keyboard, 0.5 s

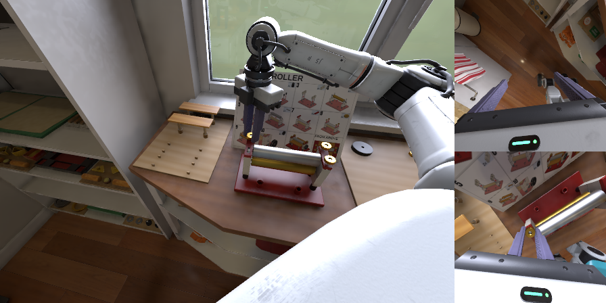R 74 344 417, 0 100 0, 59 0 -81, 26. L -439 300 1, 0 100 0, 80 0 61, 128. Head -30 45. Camera 1363, 0 71 71, 100 0 0

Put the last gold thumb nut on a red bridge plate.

R> z18
